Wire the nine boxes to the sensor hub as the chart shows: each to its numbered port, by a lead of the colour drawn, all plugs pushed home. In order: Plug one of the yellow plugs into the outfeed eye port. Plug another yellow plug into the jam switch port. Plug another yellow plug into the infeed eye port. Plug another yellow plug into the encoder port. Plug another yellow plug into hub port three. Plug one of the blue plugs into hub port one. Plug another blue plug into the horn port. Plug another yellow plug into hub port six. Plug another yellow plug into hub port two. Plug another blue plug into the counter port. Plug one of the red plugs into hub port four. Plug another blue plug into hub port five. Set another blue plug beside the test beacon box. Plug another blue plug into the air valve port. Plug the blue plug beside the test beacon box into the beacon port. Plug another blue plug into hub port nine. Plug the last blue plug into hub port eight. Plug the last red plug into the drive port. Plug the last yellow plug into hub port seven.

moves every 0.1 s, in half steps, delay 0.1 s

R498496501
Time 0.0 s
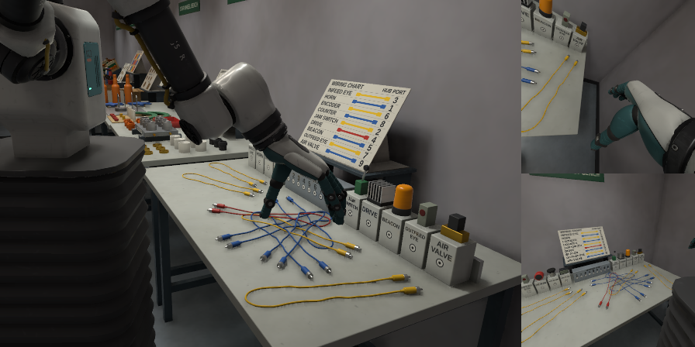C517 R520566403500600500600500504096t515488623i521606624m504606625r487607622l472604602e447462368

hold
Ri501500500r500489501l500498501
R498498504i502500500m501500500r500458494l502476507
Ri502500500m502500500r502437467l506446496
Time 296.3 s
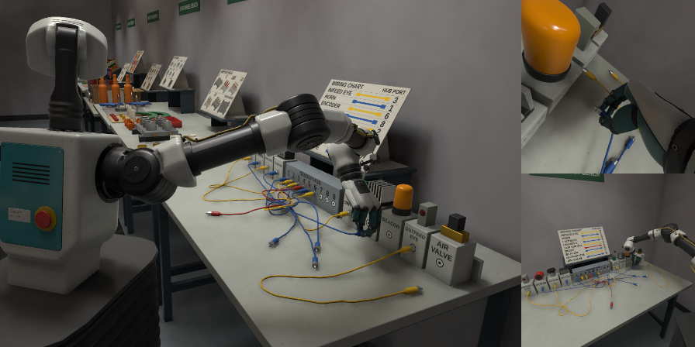C517 R574614491499600500544500410009t516533625i524558625m506556624r490543556l478542551e523537451

hold
hold
hold
Rt499524491m500494497
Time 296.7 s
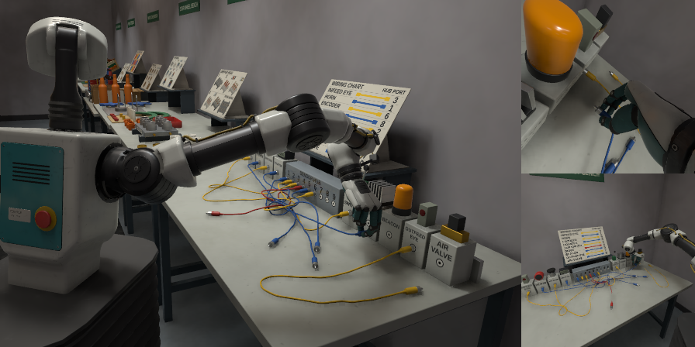C517 R574614491499600500544500410009t516533625i524558625m506556624r490543556l478542551e523536452

hold
hold
hold
hold
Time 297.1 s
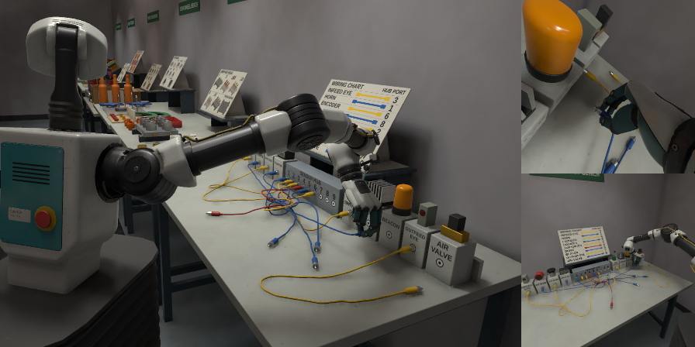C517 R574614491499600500544500410009t515533625i524558625m506556624r490543556l478542551e523536452

hold
hold
R519496506500492500500
R539498514500486503500
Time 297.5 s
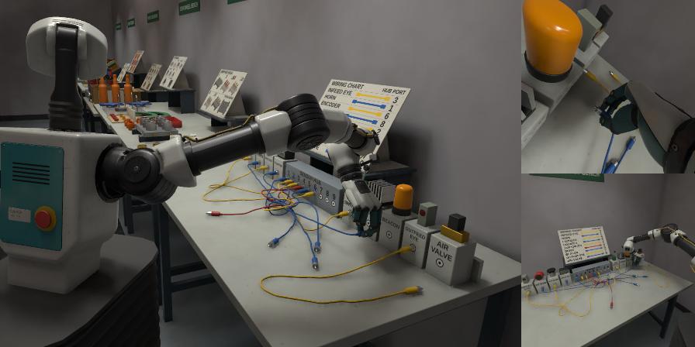C517 R574614491499600500544500410009t515533625i524558625m506556624r490543556l478542551e523536452

R553506519498482504500
R550518519498484504500
R531524513498490501500
R512524504
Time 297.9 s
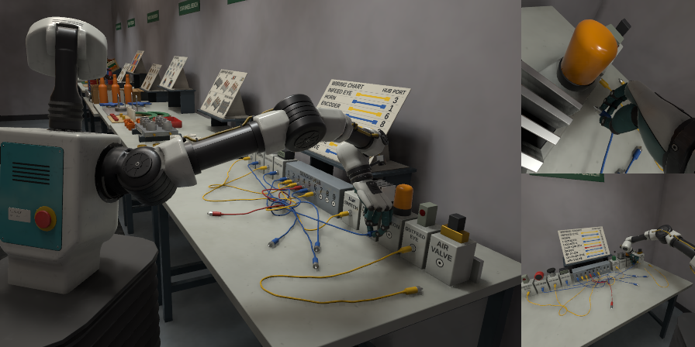C517 R583617495497600498553500415009t515533625i524558625m506556624r490543556l478542551e522539461

Rt499523491
R497502495
hold
hold
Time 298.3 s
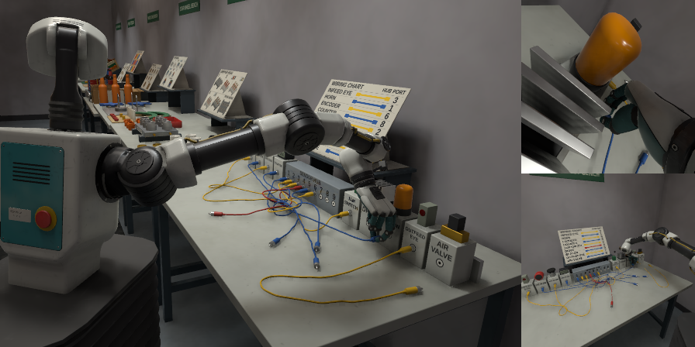C517 R585620496497600498554500416008t515533625i524558625m506556624r490543556l478542551e522541464

hold
hold
hold
hold
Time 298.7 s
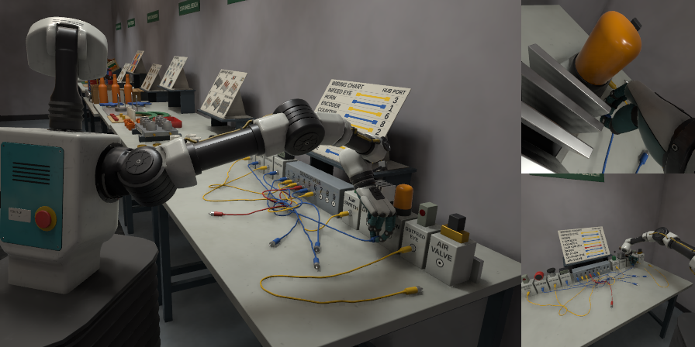C517 R585620496497600498554500416008t514534625i524558625m506556624r490543556l478542551e522541464

hold
hold
hold
R508496501
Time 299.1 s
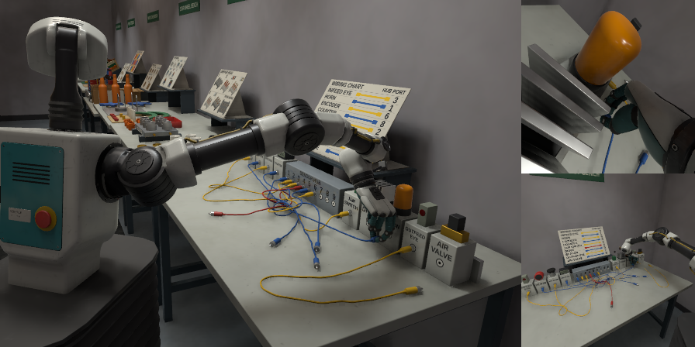C517 R585620496497600498554500416008t514534625i524558625m506556624r490543556l478542551e522541464

R516496506501498502500
R517496507
R512494506
R508494501
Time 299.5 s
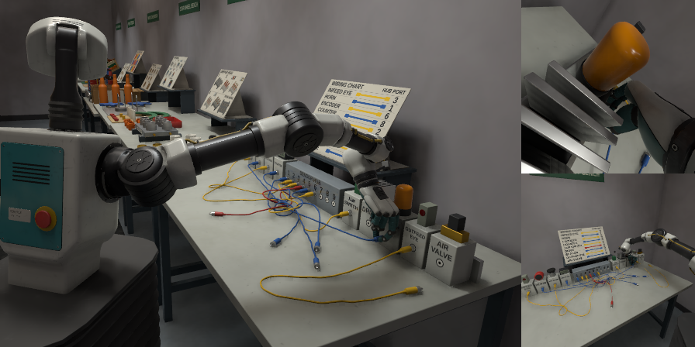C517 R588620497496600498555501416008t514534625i524558625m506556624r490543556l478542551e521543467

R506494501t499523491i497488495
R504496499
R503496500
hold
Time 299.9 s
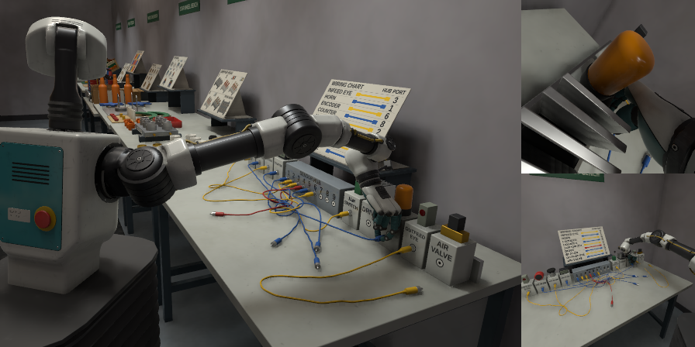C517 R589620498496600498555501416008t512534624i523558625m506556625r490543556l478542551e521544469

hold
hold
Rt503523492
hold
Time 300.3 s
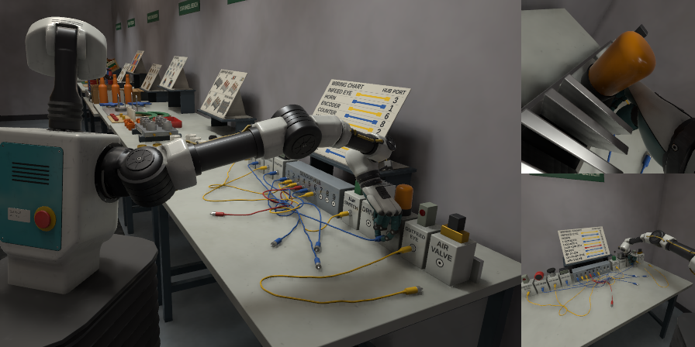C517 R589620498496600498555501416008t511534624i523557625m506556625r490543556l478542551e521544469

hold
hold
Rt504523492
hold
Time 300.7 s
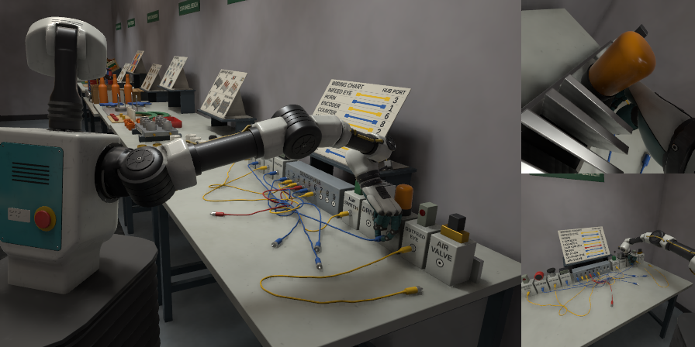C517 R589620498496600498555501416008t511534624i523557625m506556624r490543556l478542551e521544469

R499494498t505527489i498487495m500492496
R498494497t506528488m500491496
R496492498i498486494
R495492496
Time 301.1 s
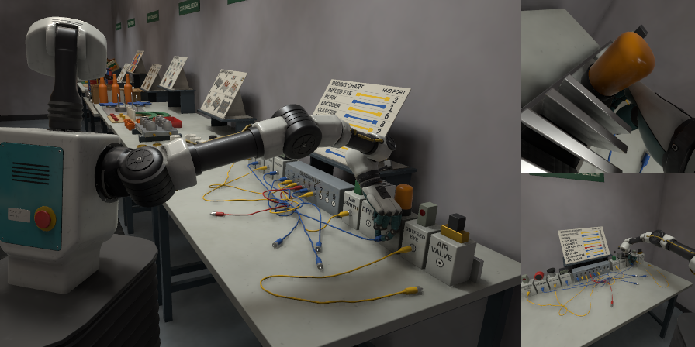C517 R589620498496600498555501416007t511534624i523557625m506556624r490543556l478542551e521544469

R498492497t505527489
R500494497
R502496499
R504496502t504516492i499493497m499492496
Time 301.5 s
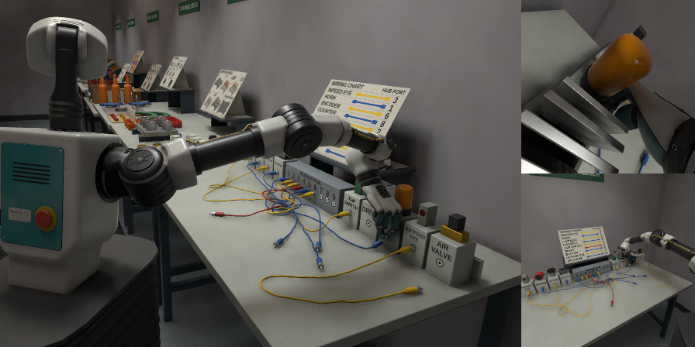C517 R590620498496600498555501416000t514545621i522552623m506553623r490543556l478542551e521544468

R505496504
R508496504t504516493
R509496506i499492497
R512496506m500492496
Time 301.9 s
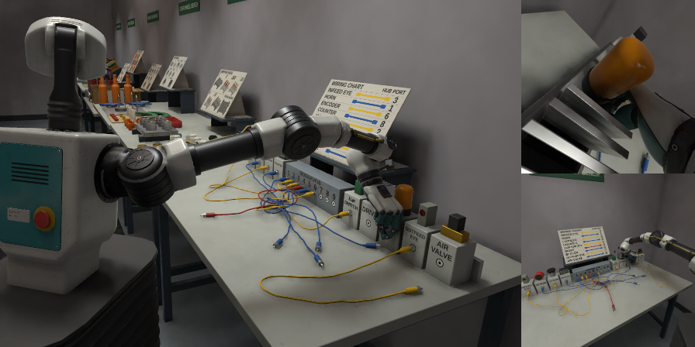C517 R590620498497600498554500416000t514546621i522552623m505552623r490543556l478542551e521545470

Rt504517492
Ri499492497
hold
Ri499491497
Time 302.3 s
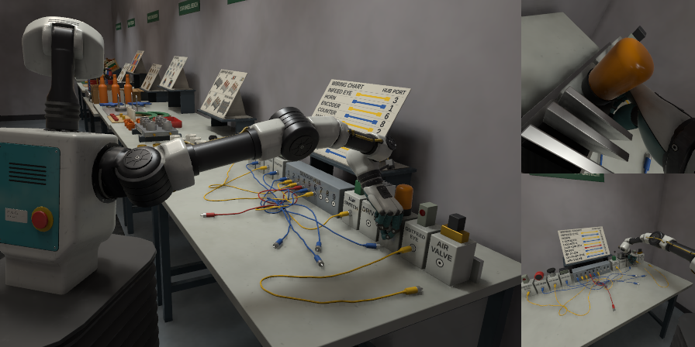C517 R591620498498600499553500415000t514546621i522552623m506552623r490543556l478542551e521546471

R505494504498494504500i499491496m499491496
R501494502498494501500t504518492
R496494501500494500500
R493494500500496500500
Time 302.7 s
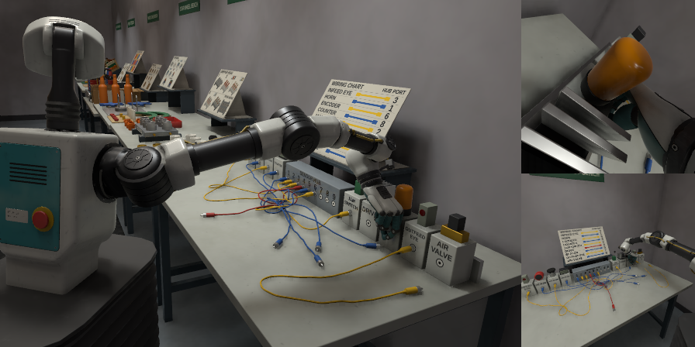C517 R591620498500600500553500415000t514546621i523551624m506552623r490543556l478542551e521545469

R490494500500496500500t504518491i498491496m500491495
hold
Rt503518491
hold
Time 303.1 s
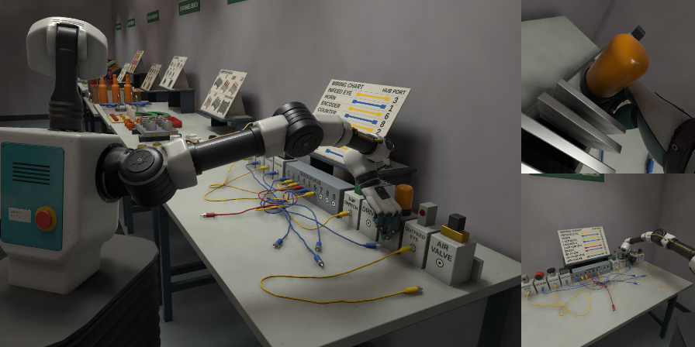C517 R591620498502600501554500416000t515546622i523551624m507552623r490543556l478542551e521543467

R496494498t503519491
Rt503518491
Rt502509496i499497499m498497498r500499502l501499502
R494496499t500493501i500507501m499506501r500497506l501499503
Rt500483502i501513501m500513501r501496506l501498507
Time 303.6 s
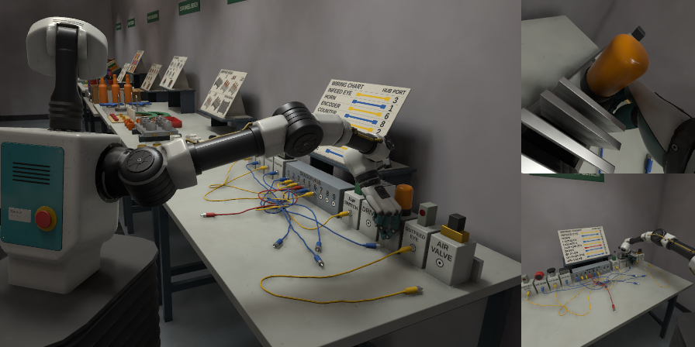C517 R590620498501600500555500416000t515546622i523552624m507552624r490543556l478542551e521543467

R494492499t500483503i501514501m500513502r500499507l501498506
R494476499i500509501m500508501
R489462495501502502500i500505500r500501503l500500502
R459456480501506502500l500500501
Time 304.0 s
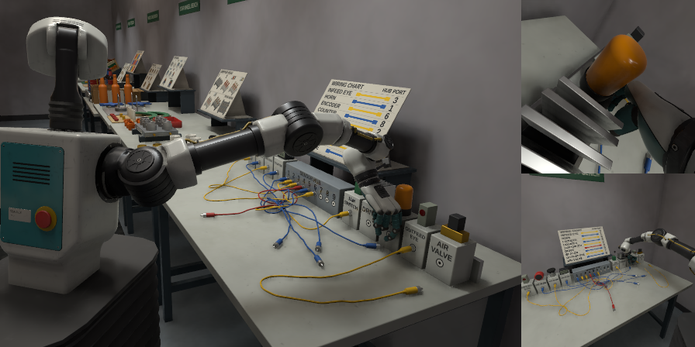C517 R590619498501600500555500416021t515529624i524566625m506565625r490540565l479539558e521542467

R425458462500512500500i500501500
R403470453498514501500i500499500
R403486453498516501500i500498500
R432496469
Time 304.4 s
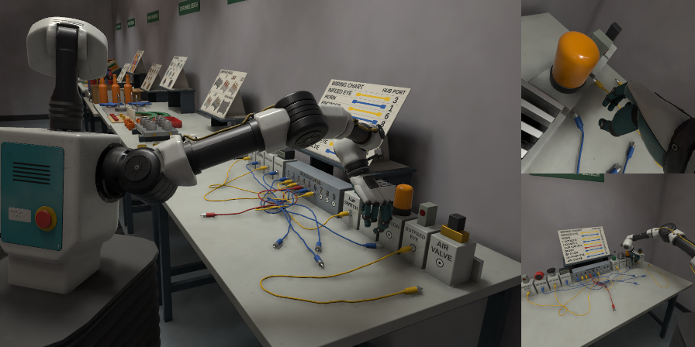C517 R578611493500600501549501413023t515528625i524568625m506566625r490540566l479539559e522535452

R468498486
R492498496
hold
hold
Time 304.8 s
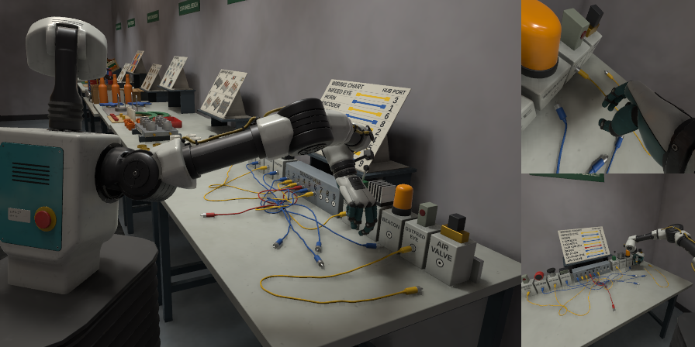C517 R570611489500600500545500411023t515528625i524566625m506566625r490540566l479539559e523537444

hold
hold
hold
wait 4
R490496500500512500500
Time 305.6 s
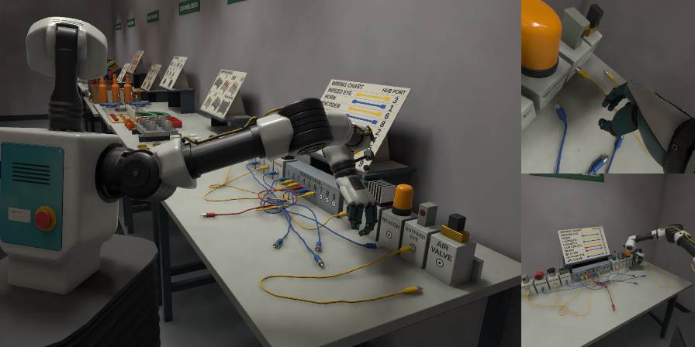C517 R570611489500600500545500411023t515528625i524566625m506566625r490540566l479539559e523537444

R482496503500526500500
R470496506500550500500
R460498509500570500500
R452498509500582500500
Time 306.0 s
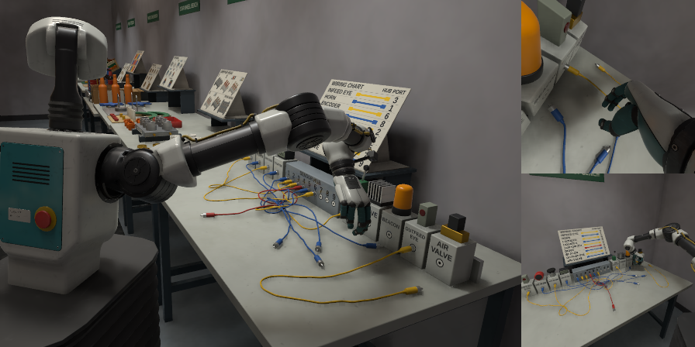C517 R566611490500600500522500402023t515528625i524566625m506566625r490540566l479539559e522536449

R452498509500584500500
R452498509500584500500
R451498510500584500500
R450498508503584500500
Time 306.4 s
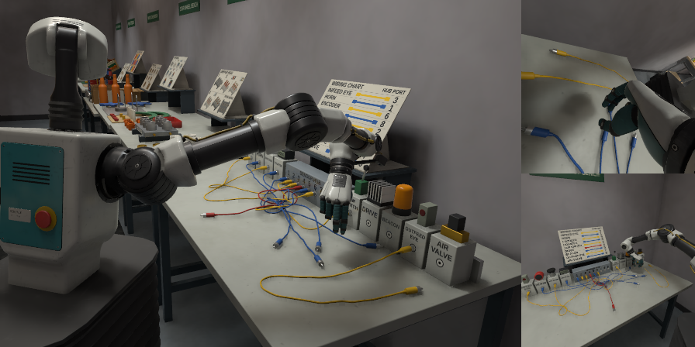C517 R557612492501600499464500407023t515528625i524566625m506566625r490540566l479539559e522537457

R450498508503584500500
R450498508501584502500
R452498509501582502500
R463498506501562502500
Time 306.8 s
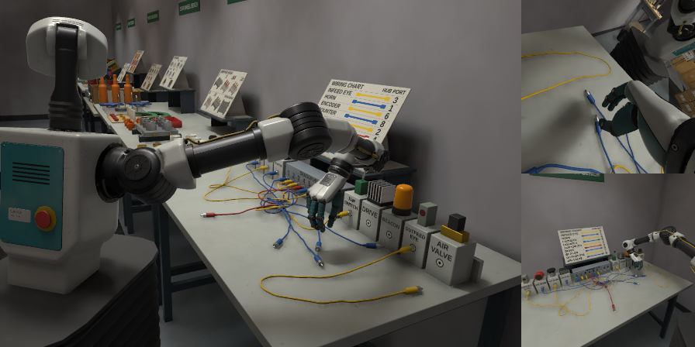C517 R547612494501600499418500443023t515528625i524566625m506566625r490540566l479539559e524541452

R473498504501540502500
hold
R493496500500506500500
hold
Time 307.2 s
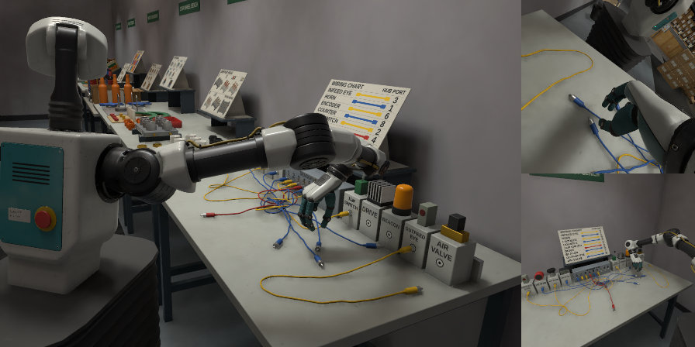C517 R543612495500600500406500465023t515528625i524566625m506566625r490540566l479539559e526545445

hold
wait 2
B501501499
B507506489
B517515472
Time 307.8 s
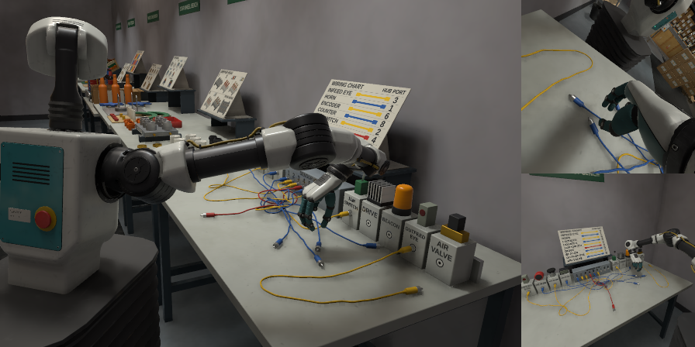C517 R543612495500600500406500465023t515528625i524566625m506566625r490540566l479539559e526545445

B527524456
B532527450
B530525454
B521518468
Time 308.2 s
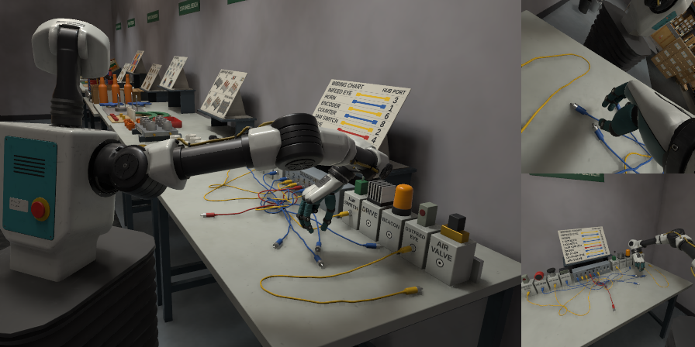C517 R542612490501600499403500478023t515528625i524566625m506566625r490540566l479539559e519544442

B509508486
hold
hold
hold
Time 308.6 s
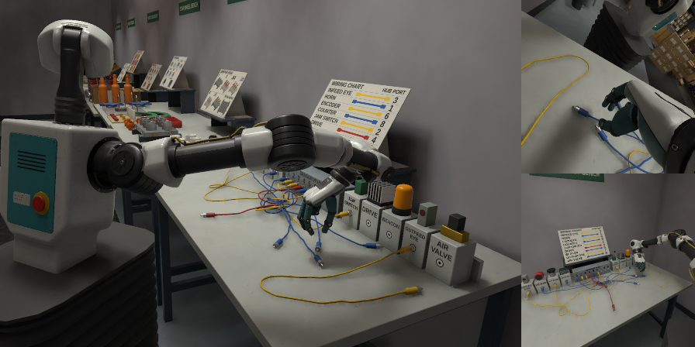C517 R543613488500600500402500482023t515528625i524566625m506566625r490540566l479539559e516545441

hold
hold
hold
hold
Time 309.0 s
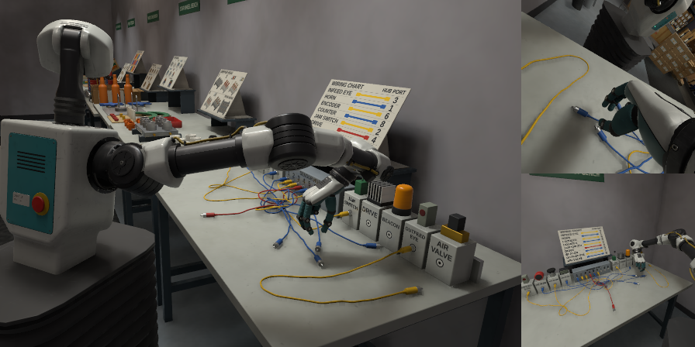C517 R542612488500600499402500481023t515528625i524566625m506566625r490540566l479539559e516545441

R497500495
R497520485500498500500
R498546472
R501568463500498500500
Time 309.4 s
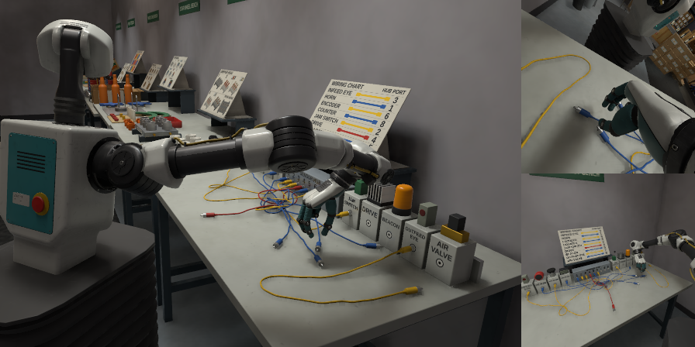C517 R542615486500600499402500481023t515528625i524566625m506566625r490540566l479539559e516546441

R500572466502498499500
R500556478502498499500
R496532491
R496512498
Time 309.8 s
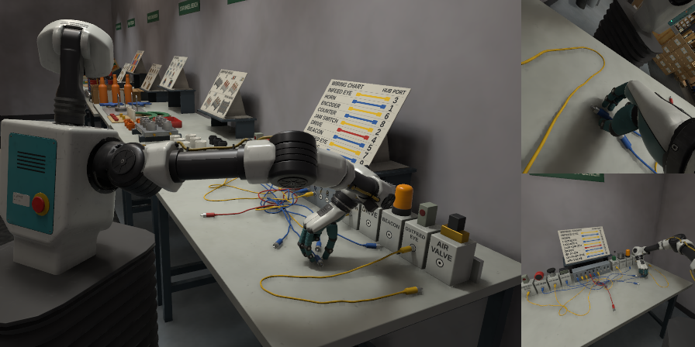C517 R543629481500600500402500480023t515528625i524566625m506566625r490540566l479539559e517552438

R496502498
hold
Rt499500499
hold
R498500497t500505500i500496500m500495500
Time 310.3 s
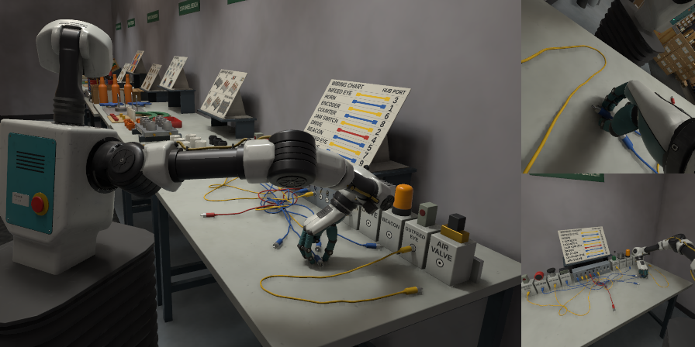C517 R543629481501600500402501479022t515528624i524566625m506566625r490540566l479539559e517552438

R497498495t500504500
R497498495t500504500i500496500m500495500
R494500495t500505500i500496500m500495500
R495500496i500496500m500495500
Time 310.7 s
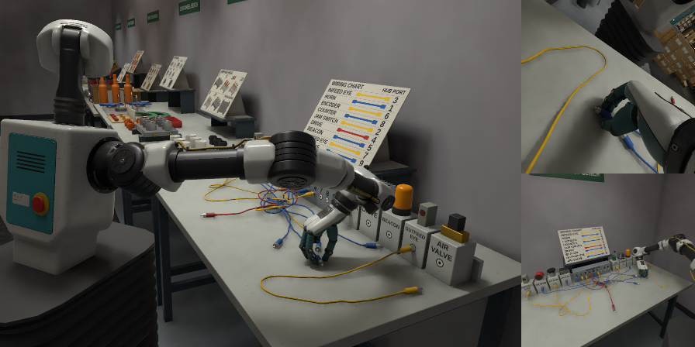C517 R543629481501600500402501479017t515529624i524562625m506561625r490540566l479539559e517553438

R495502496t501506500i500495500m500495500
Rt501503499i500495500m500499500
Ri500497500m500500499
Rt502512497i499497499m499495498r500500499
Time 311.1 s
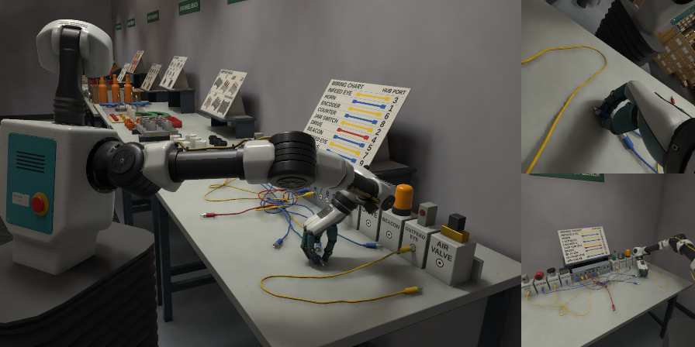C517 R543629481501600500402501479012t514530625i524558626m507557626r490540566l479539559e517553438

Rt503520494i498495497m499491496r500500497l500500497
Rt503526491i498491496m499489495
Rr500500497
R493498497t503524492r500500497l501501498
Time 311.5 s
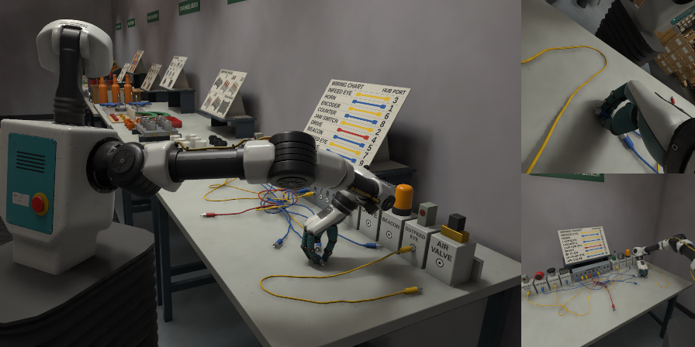C517 R543629481501600500402501479010t514531625i524557625m506556625r490540564l479539558e517553438

R493492497l501501498
R495478496r500500497l501501498
R496460498m499489495l500500498
R494450499r500501497l500500498
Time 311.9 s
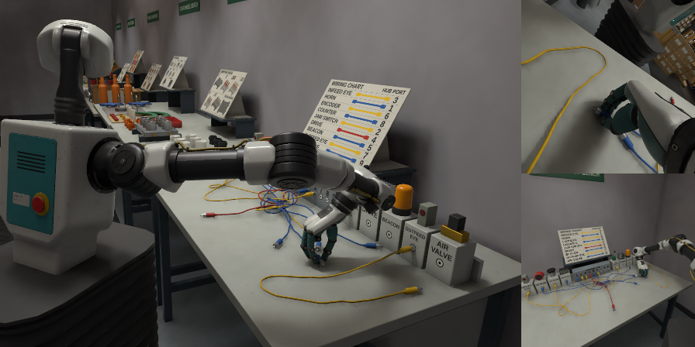C517 R543629480500600500402500479009t514533625i524557625m506557625r490540561l479540555e517553437

R494448499
R499454498498494501500r499501498l500501498
R504466499498486501500
R514478502500472500500
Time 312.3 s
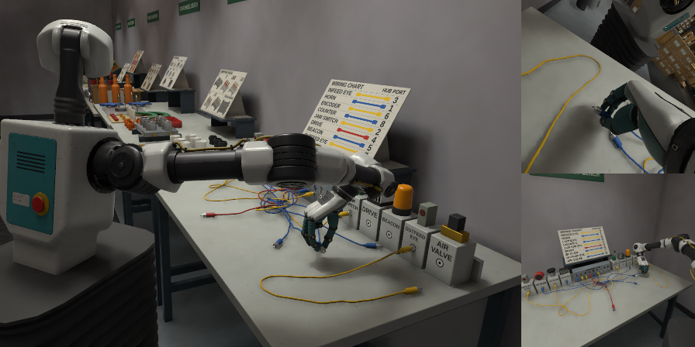C517 R543620481500600500402500479009t514533625i524557625m505557626r491541558l479541553e516552435

R526488509500452500500r500501499l500501499
R534492510500438500500
R536492514500432500500
R535492512502434499500
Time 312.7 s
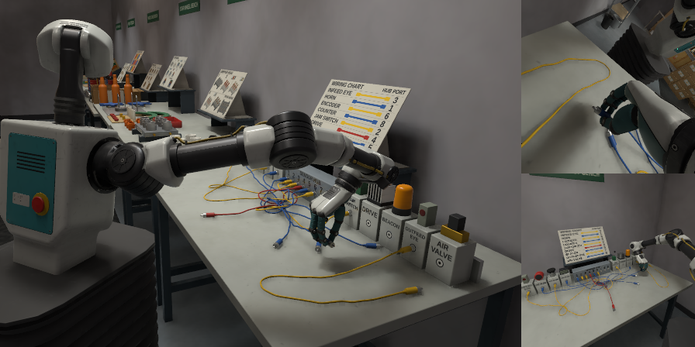C517 R549617482500600500413500450009t514533625i524557625m505557626r490542556l478542551e517543447

R537492511500432497500
R537492511499432498500
R538492512500432500500
R537492511500434500500t502522492i497490496m500488494r500501500
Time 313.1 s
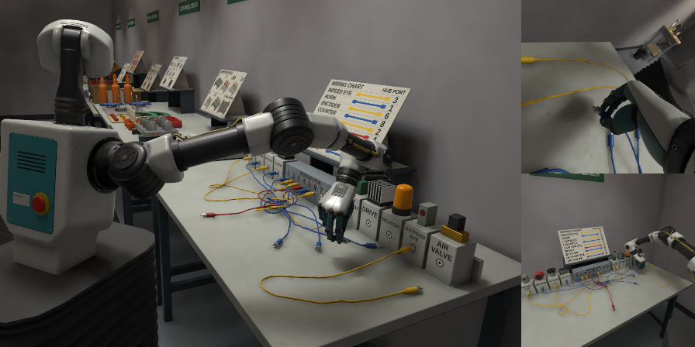C517 R557616485500600500446500416009t514533625i524557625m505557626r490542556l478542551e515539459

R537492511502432499500
R535492512500432497500
R535492512500432497500
R537492511500434500500
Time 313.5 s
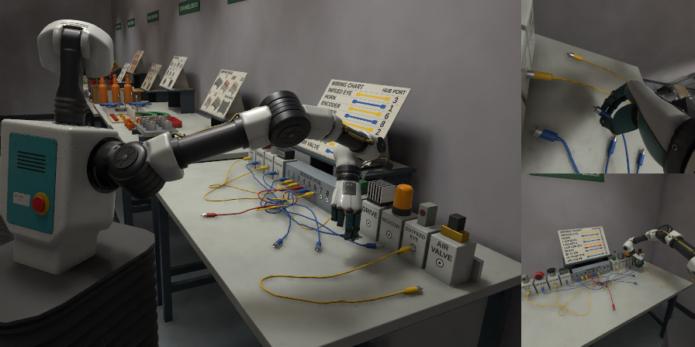C517 R565615488500600500491500400009t514533625i523557625m506557625r490543556l478542551e514536463

R537494511500434500500
R531494510500442500500
R519494506500460497500
R510494503500478497500
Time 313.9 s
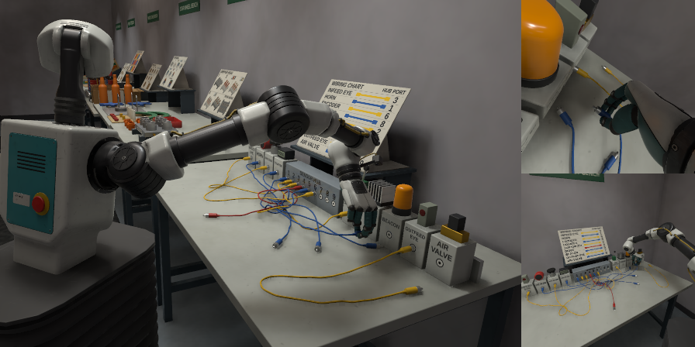C517 R573615490499600500535500406009t514533625i523557625m506556625r490543556l478542551e513534461

hold
R499496498500498500500t501522492m500489495
hold
hold
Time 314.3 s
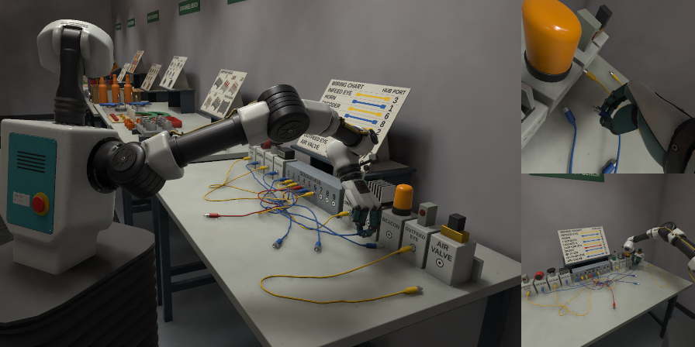C517 R574614491500600500544500410009t514533625i523557625m506556625r490543556l478542551e513533460

hold
R517496507500498503500
R539498517498496504500
R550516523498496504500
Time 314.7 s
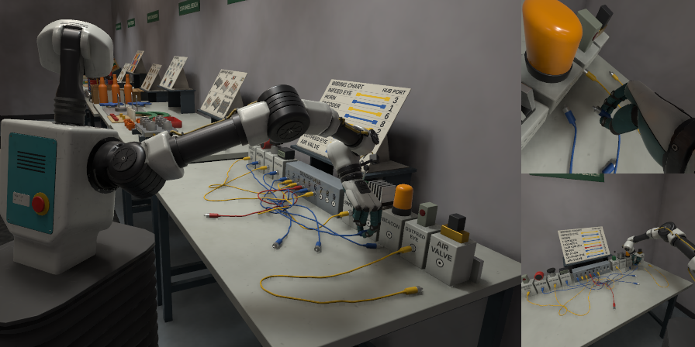C517 R575614491499600500545500411009t514533625i523557625m507557626r490543556l478542551e513534461

R548534523498496504500
R539528517
R527508510
R516494506
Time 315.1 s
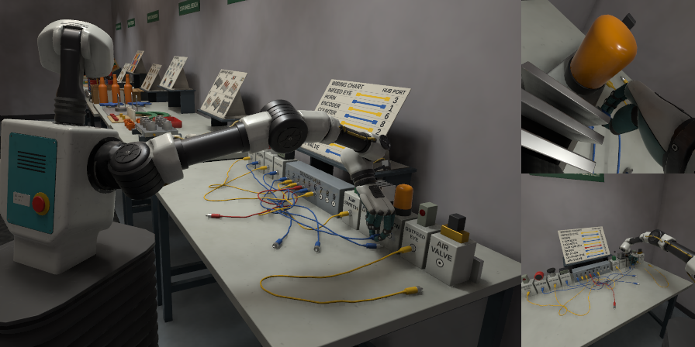C517 R585620496496600498547500412009t514533625i523557625m507557626r490543556l478542551e514543475

R510494503
R507496503t500522492i499490496m498489494
R505496504
R504496502
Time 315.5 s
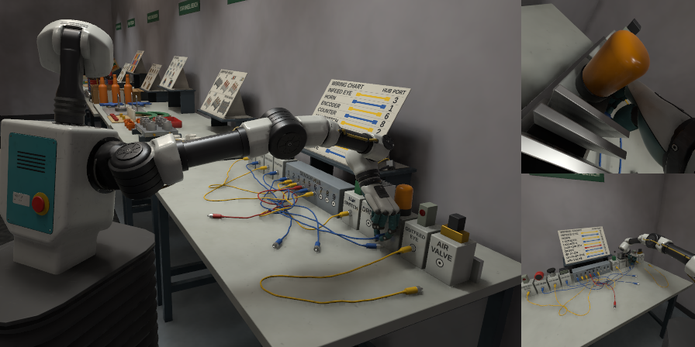C517 R588620497496600498547500412009t513533624i523557625m507557626r490543556l478542551e514547478

R501496502
hold
hold
hold
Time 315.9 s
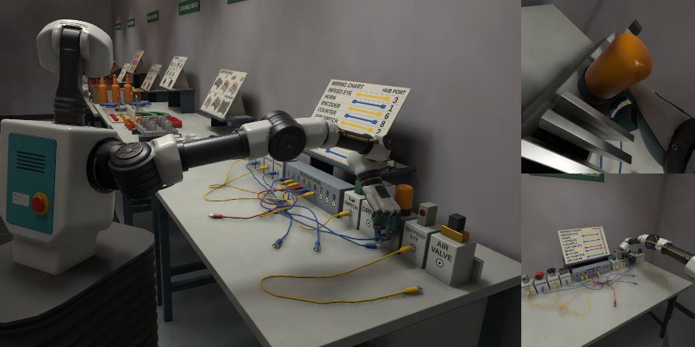C517 R589620498496600498547500412009t512533624i523557625m506557626r490543556l478542551e514549478

hold
hold
hold
R501494502t504526490i498489495m499486492
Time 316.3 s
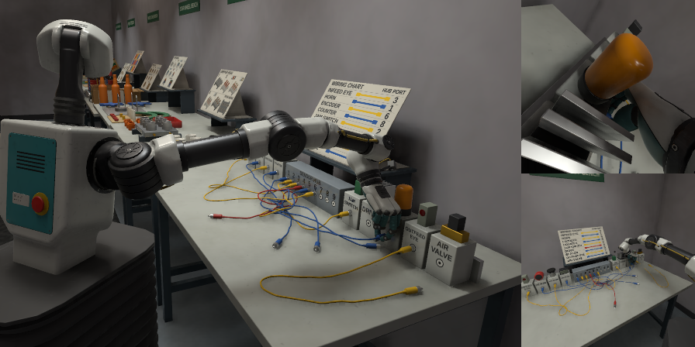C517 R589620498496600498547500412009t512533624i523557625m506557626r490543556l478542551e514549479

R502494503i498488495m499485492
R505494504t504527489
R506496505
R509496506t506527490
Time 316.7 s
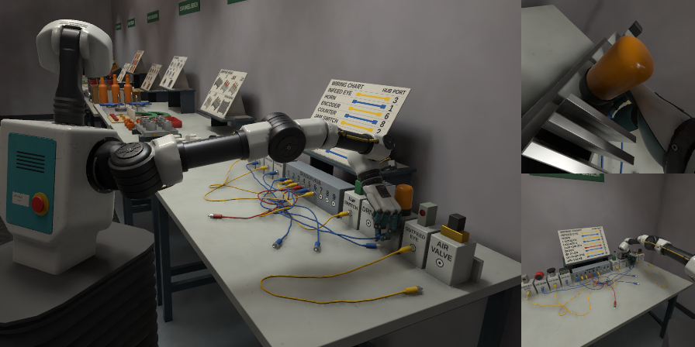C517 R590620498496600498547500412008t511533624i523556625m503557625r490543556l478542551e514550479

R509494506
R509494506
hold
Rt507529489m502487494
